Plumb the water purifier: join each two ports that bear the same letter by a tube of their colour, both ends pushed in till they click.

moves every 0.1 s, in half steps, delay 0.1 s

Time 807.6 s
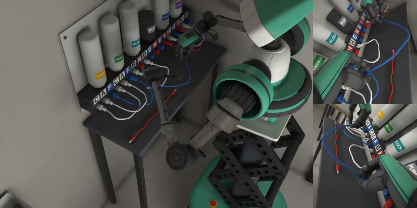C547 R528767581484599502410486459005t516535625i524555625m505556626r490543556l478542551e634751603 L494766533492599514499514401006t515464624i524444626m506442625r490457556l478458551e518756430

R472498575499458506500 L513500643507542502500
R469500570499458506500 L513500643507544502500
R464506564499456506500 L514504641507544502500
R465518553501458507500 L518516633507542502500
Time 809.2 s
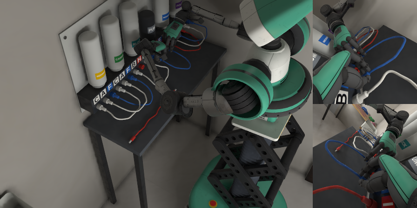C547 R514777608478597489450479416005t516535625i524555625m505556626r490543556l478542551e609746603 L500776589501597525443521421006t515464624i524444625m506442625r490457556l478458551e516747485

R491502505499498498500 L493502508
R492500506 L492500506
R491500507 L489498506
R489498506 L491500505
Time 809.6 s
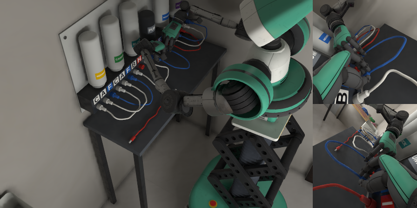C547 R513777609479597488451479416005t516535625i524555625m505556626r490543556l478542551e606745603 L499776590501597525444521420006t515464624i524444625m506442625r490457556l478458551e516747486

L494498505
hold
hold
hold
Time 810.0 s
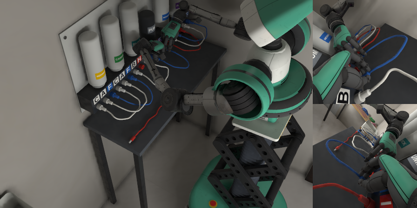C547 R512777609479597488451479416005t517535625i525555626m505555626r490543556l478542551e605744602 L498776591501597525444521420006t515464624i524444626m506442625r490457556l478458551e516745487

hold
R501500502
R508500497501500502500
R506500495502494503500
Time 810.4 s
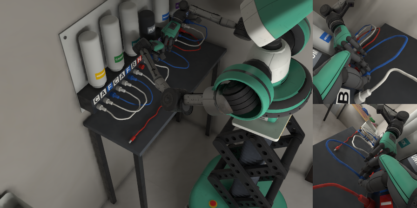C547 R512777609479597488451479416005t517535625i525555626m505555626r490543556l478542551e605744602 L498776591501597525444521420006t515464624i524444626m506442625r490457556l478458551e516746487

R502498496502488503500t501520493i497490496m500490495
R496498501501488502500
R492498503
R494500505
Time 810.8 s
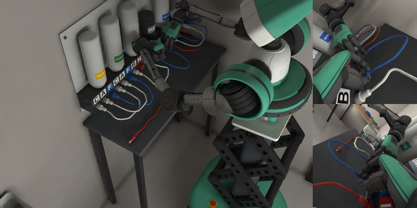C547 R513777608478597488456479412005t516535625i524555626m505555626r490543556l478542551e604744602 L498776591501597524444521420006t515464624i524444626m506442625r490457556l478458551e516746487

R492500503
R494500502
R496500501
Rt501522492i498489496m500489495
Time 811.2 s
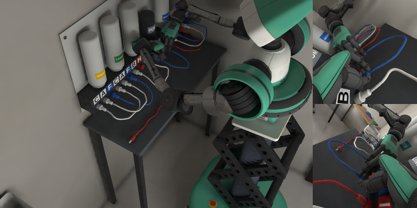C547 R512777609478597488457479412005t517535625i524555626m505555626r490543556l478542551e603743602 L498776591501597525444521420006t515464624i524444626m506442625r490457556l478458551e516746487

Rt501523491i497488495m500488494
hold
R498500504
R498502507 L494500499
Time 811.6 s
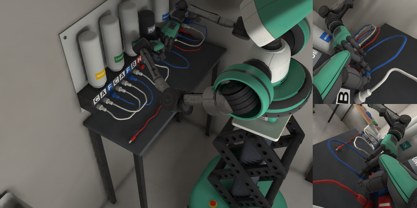C547 R512777609478597488457479412005t517535625i523555626m506555626r490543556l478542551e603743602 L498776591501597525444521420006t515464624i524444626m506442625r490457556l478458551e516746487

R497502510 L492500499
R495502509 L488500501
R493502511 L485500504
R491502512 L482502504
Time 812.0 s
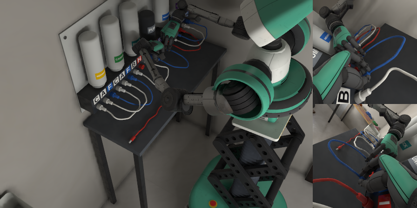C547 R512777610478597488457479412005t516535625i523555626m506556626r490543556l478542551e602743602 L497776591501597525444521420006t515464624i524444626m506442625r490457556l478458551e516745487

R489502511 L484502505
R486502508 L485502510
hold
R492502506 L488502504
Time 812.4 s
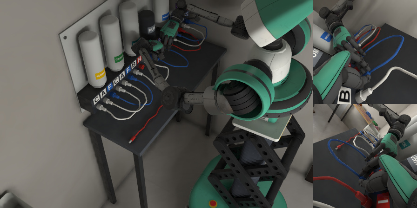C547 R511777610479597487457479412005t516535625i523555626m506556626r490543556l478542551e600742602 L496776591501597525444521420006t516464624i524443626m506441625r490457556l478458551e516744488

R495500507 L490502500
R498500501 L496502501
R500502500 L500502500
R500502500
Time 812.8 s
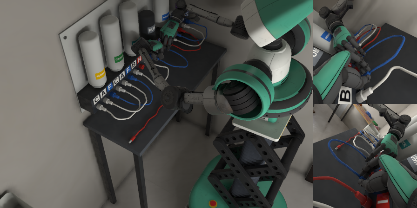C547 R511777610478597488457479412005t516535625i523555626m506556626r490543556l478542551e600742602 L496776591501597525444521420006t516464624i524443626m506442625r490457556l478458550e516744488

hold
hold
Rt501521492i498490496m499489494r500500501l500500501 L496500501t502482493i498510496m500509496r500500501l500500501
R497500502t500511496i500497498m500497497r500499502l501498502 Lt501491497i499503498m500503498r500501502
Rt499499499i500505499m500505498r500499505l501498505 Lt500502500i500496500m500497500r500501505l501503505
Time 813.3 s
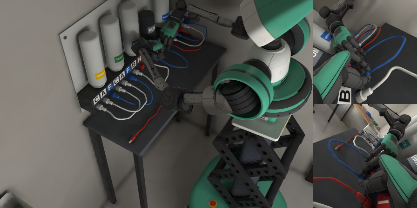C547 R511777610478597488457479412005t516535625i523555626m506556626r490543556l478542551e601743602 L496776591501597525444521420006t515464624i524443626m506442625r490457556l478458551e516745488

R498500501501502502500t499495500i500508500m500507499r500498505l501498507 L496500501501498502500t499506501i500494500m500495500r500502505l501503508
R502500499503508510500t498494500i500507500m500507500l500499506 L500500500506492508500t499507501i500494500m500495500l501502508
R505502496509516521500t498495500m500504500r500500502 L503502498515486516500i499496500m500497500r500500502l500500506
R512504493514528535500t499498500i500501500m500501500r500500502l500500502 L511502494524476527500t500502500m500499500r500500502l500500504
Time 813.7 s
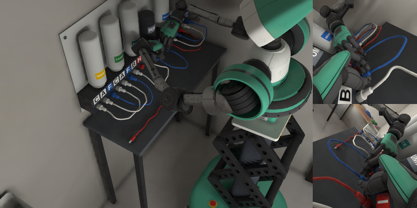C547 R510777610476596489456479413016t515531624i523563625m506563625r490541562l479539558e603744602 L496776591498596526445521419016t515469625i524438625m506437625r490459562l479461557e516746486

R515502490517536545500 L515502490533470535500r500500502l500500502e513564413
R519502488518540552500t501501500r500500502 L521502488536466540500t500499500r500500502l500500499
R517504486519540554500r500500502 L521502488539466540500i500501500r500500502
R515508486519540554500 L519506492539466540500
